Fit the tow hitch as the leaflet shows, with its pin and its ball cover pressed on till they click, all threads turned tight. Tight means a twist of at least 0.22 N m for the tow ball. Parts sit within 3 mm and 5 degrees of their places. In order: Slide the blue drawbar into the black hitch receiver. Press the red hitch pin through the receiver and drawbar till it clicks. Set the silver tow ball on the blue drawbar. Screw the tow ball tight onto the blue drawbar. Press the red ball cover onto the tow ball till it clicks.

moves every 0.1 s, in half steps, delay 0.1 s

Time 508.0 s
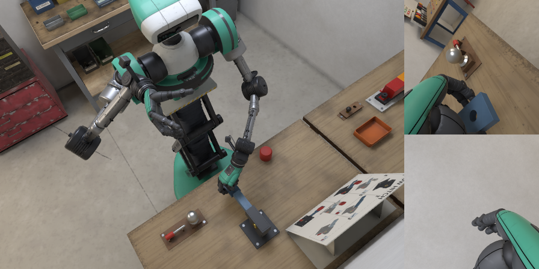C556 R469652373595485474474503403096t515488623i521606624m504606625r487607622l472604602e368713392 L493805382513597481584500555041t516482624i524425625m506425625r490457556l478459551e527766485

L522488466
L518488474
L516490478
L510494486
hold
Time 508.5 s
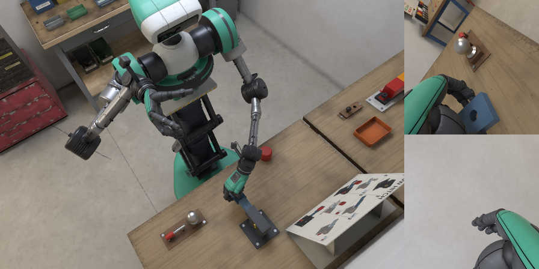C556 R468652373595485474474503403096t515488623i521606624m504606625r487607622l472604602e368714392 L498805375512598482584500555041t516482624i525425625m507425625r490457556l478459551e526762478

hold
hold
L504496494t502458484i497522494m499520493
Lt501462488i497518496m499519493r500501501
L504492496t499479498i498502502m499508498r500506513l502503503
Lt498504502i500481502m499488501r499499543l503507525
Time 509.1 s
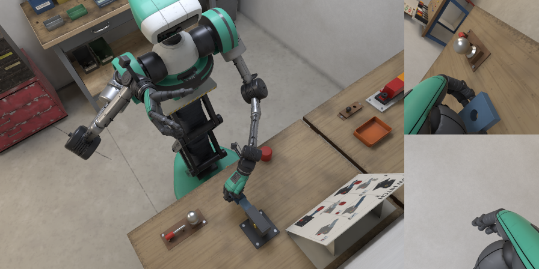C556 R468652373595485474474503403096t515488623i521606624m504606625r487607622l472604602e368713392 L498805375512597481584500555042t517482625i525425626m507425625r490457556l478459551e526762477

Lt498524500i500472499m499479501r495461564l500489550
Lt498530498i497478498m499473500r496437551l494450551
Lt500525496i497486496m498480499r499444523l491435528
Lm498488498l494453504
Lr501486498l498479494
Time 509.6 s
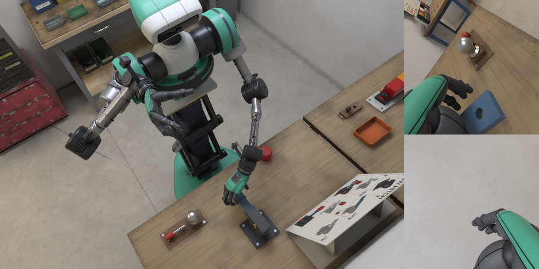C556 R469652373595486474474503403096t515488623i521606624m504606625r487607622l472604602e368713392 L498804374513597481583500555095t515508624i522398625m505398626r486408624l475420610e526762477

Lr500491498l500490495
hold
Ll500497499
Ll500499499
hold
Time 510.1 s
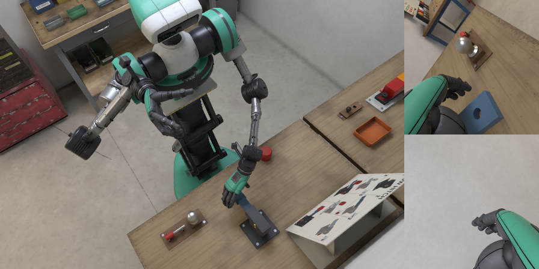C556 R469652373595486474474503403096t515488623i521606624m504606625r487607622l472604602e368714392 L498805374513597481583500555096t515512623i522394624m504393625r487393622l472396602e526762477

hold
hold
hold
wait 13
R516526494518488496500t500504501i500497501m500496500r500496500l500497502 L512470510500498500500t500491501i499509501m500505500r500504500l499504502
R534556488538478492500t500509501i500491501m500491500r500491500l500493504 L528444522498496502500t500490501i499510501m500510500r500510500l499505503
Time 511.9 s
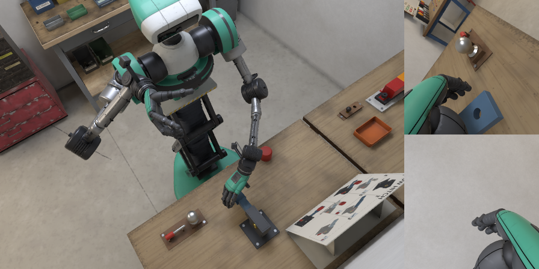C556 R469653373596485475475504403096t515488623i521606624m504606625r487607622l472604602e368714392 L499804375513597481583500555096t515512623i521394624m504393625r487393621l473399604e526762477

R544576488554470488500t500511501i500489501m500488500r500488500l500491504 L554442544496488502500t499491501i500508501m500513500r500512500l499505503
R546586490562468484500t500513500i500488500m500488500r500488500l501491504 L578454564496480504500t499493500i500507500m500506500r500510500l500503501
R542586492568470482500t500512500i500489500m500488500r500488500l501492503 L590466574496474504500m500506500l500503501
R536582496572472480500t500512500i500489500m500488500r500488500l500491502 L592476578496470506500t500493501i500504501m500501501
R528576498574476478500t500514500i500489500m500488500r500488500l500488501 L592482578494466506500t500499500i500501500m500503500
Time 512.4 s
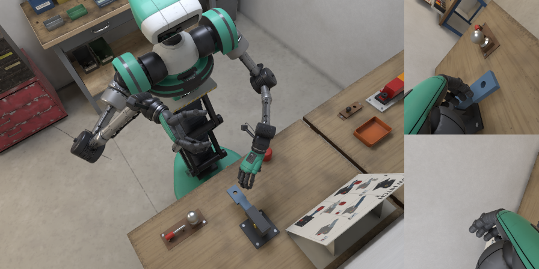C556 R480674371598480493506557418068t515506624i521588626m504589625r488588622l473591608e369723394 L517791389513597479573505568076t515499624i521408625m504406625r488407622l473409609e537764492

R520570498574480478500t500512500i500489500m500488500r500488500l500486500 L592484578492464504500
R516564496574484478500t500504500i500498500m500499500r500495500l500495500e494534514 L592482578492462504500
R512560494574488476500t501519497i500490499m500495499r500495500l500496500 L592482578492460504500
R508558492574492476500t500501500i500496500m500496500l500498500 L592484578492458502500
R506554488574494476500t500501500i500496500m500495500 L592484576492458500500e498482596
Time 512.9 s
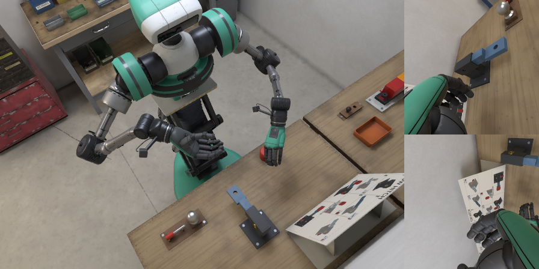C556 R485692369592463488533591477036t515525624i521574625m504577625r488576622l473578609e368733397 L543786411517596476544514589075t515498624i521409625m504408625r488408622l473410609e545763521

R502552484574496476500t500508498i500494499m500497499 L592482576492458500500e490480590
R496550480576500476500t500498500i500500499m500499500 L592482576490460500500e486480584
R492550476576504476500i500501500 L592484576490460500500e480482576
R490552472576506476500 L592486576492462498500e472488564
R488552468574508476500 L594484576492464498500e468494554
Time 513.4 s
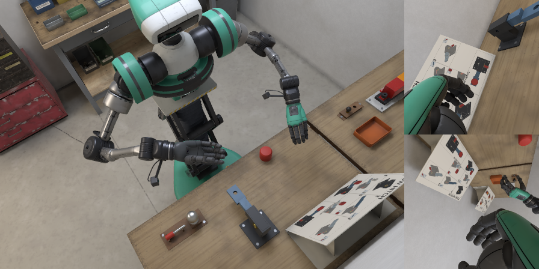C556 R485706363583461460554574540036t515522624i521572625m504573625r488574622l473576609e367745404 L568781431525594475507524597075t515498624i521409625m504408625r488408622l473410609e543757545

R484556464574510478500 L594484576494464498500e466498544
R480560462574514478500 L594484576494468496500e468500534
R474562460574516478500 L590484574496472496500
R470568460574518478500 L576490566496478498500
R468572458574522478500 L560492550498486498500
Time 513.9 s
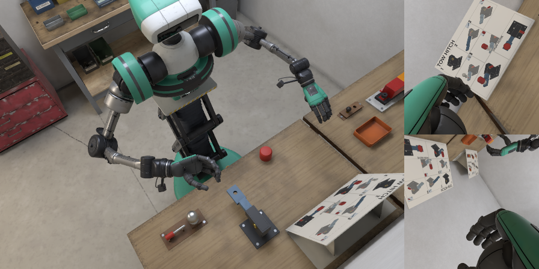C556 R479723352570484430572519567037t515521624i521573625m504573625r488574622l473576609e366754413 L593777452534591478480530593075t515498624i521409625m504408625r488408622l473410609e535756557

R464578458572524480500 L534496528500492498500
R458584456572526480500 L512498508
R450588458572528480500 L502500500
R446592462570530480500
R448586472562530482500
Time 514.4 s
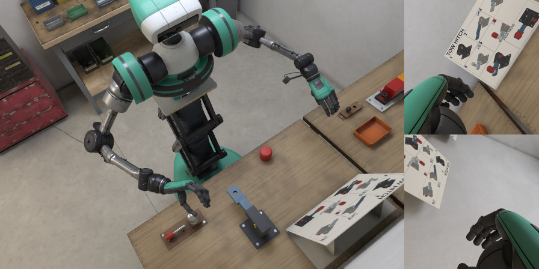C556 R467746340552526419583463541037t515521624i521573625m504573625r488574622l473576609e360755420 L599776457536591479476531592075t515498624i521409625m504408625r488408622l473410609e533755559

R454580478554528486500
R454578482552528486500
R440592482558534484500
R424606484562540484500
R422610494562542484500
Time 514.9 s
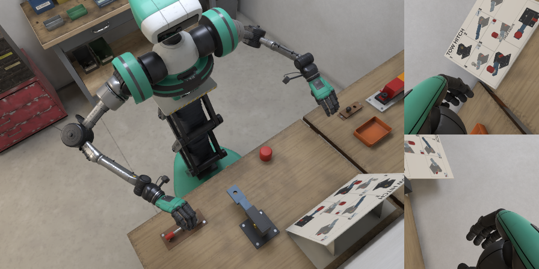C556 R452772334536562431580441489037t515521624i521573625m504573625r488574622l473576609e348734415 L599776457536591479476531592075t515498624i521409625m504408625r488408622l473410609e533755559

R420608502560542486500
R420604510556542488500
R424596516550540490500
R434580520542534494500
R452556516530526496500
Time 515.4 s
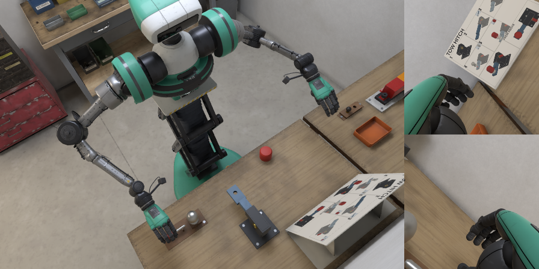C556 R430801337524588459557453432037t515521624i521573625m504573625r488574622l473576609e345729415 L599776457536591479476531592075t515498624i521409625m504408625r488408622l473410609e533755559

R478528510514514498500
R494508504504504500500
R500498500
hold
R504502500
